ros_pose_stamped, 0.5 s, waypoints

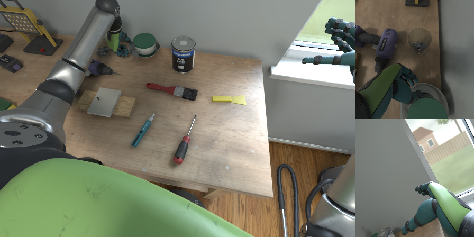R 602 -117 1172, 26 95 -20, 91 -17 38, 96, tips 15 -12 123, 21 106 124, 4 106 125, -13 107 122, -28 104 102. L 596 543 944, 64 -16 -76, 54 -61 58, 20, tips 15 -30 125, 21 -64 125, 4 -64 125, -12 -65 122, -28 -68 110. Camera 109 31 1434, 44 23 -87, 46 -89 0
right_pose: {position: {x: 0.6023, y: -0.1167, z: 1.1722}, orientation: {x: -0.511, y: -0.582, z: -0.569, w: 0.277}}
right_gripper: {position: 0.0960}
right_thumb: {thumb_x: 0.0149, thumb_y: -0.0120, thumb_z: 0.1231}
right_index: {index_x: 0.0211, index_y: 0.1056, index_z: 0.1242}
right_middle: {middle_x: 0.0039, middle_y: 0.1063, middle_z: 0.1253}
right_ring: {ring_x: -0.0126, ring_y: 0.1067, ring_z: 0.1216}
right_little: {little_x: -0.0281, little_y: 0.1043, little_z: 0.1022}
left_pose: {position: {x: 0.5958, y: 0.5435, z: 0.9442}, orientation: {x: 0.855, y: 0.385, z: 0.275, w: 0.216}}
left_gripper: {position: 0.0197}
left_thumb: {thumb_x: 0.0147, thumb_y: -0.0295, thumb_z: 0.1245}
left_index: {index_x: 0.0209, index_y: -0.0643, index_z: 0.1254}
left_middle: {middle_x: 0.0040, middle_y: -0.0642, middle_z: 0.1249}
left_ring: {ring_x: -0.0125, ring_y: -0.0648, ring_z: 0.1216}
left_little: {little_x: -0.0277, little_y: -0.0675, little_z: 0.1096}

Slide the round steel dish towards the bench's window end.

right_pose: {position: {x: 0.6025, y: -0.1168, z: 1.1723}, orientation: {x: -0.511, y: -0.582, z: -0.569, w: 0.277}}
left_pose: {position: {x: 0.6014, y: 0.5385, z: 0.9090}, orientation: {x: 0.853, y: 0.385, z: 0.276, w: 0.218}}
left_gripper: {position: 0.0198}
left_thumb: {thumb_x: 0.0148, thumb_y: -0.0294, thumb_z: 0.1245}
left_index: {index_x: 0.0207, index_y: -0.0643, index_z: 0.1257}
left_middle: {middle_x: 0.0040, middle_y: -0.0637, middle_z: 0.1250}
left_ring: {ring_x: -0.0125, ring_y: -0.0650, ring_z: 0.1216}
left_little: {little_x: -0.0276, little_y: -0.0682, little_z: 0.1095}
